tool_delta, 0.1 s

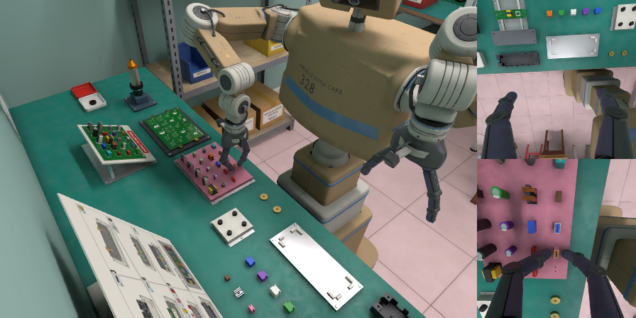R -9 755 786, 0 100 0, 80 0 60, 16, tips 0 -17 146, 0 16 147. L 310 496 442, 0 100 0, -59 0 81, 126, tips 0 75 146, 0 -74 147. Base. Camera 787, 0 68 73, 100 0 0

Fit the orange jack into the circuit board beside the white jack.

R501500500500500500498t500502500i500498500 L500500500500500500500 B500500500
